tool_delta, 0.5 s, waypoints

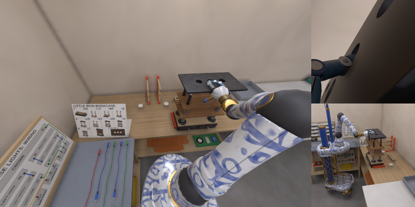R 366 393 575, -9 -1 100, 0 -100 -1, 2, tips 0 -15 145, 9 5 140, 0 2 143. Base. Head -6 46. Camera 1607, 0 72 70, 100 0 0

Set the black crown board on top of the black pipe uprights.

R500481500500500499526t500530479i476486480m531484468
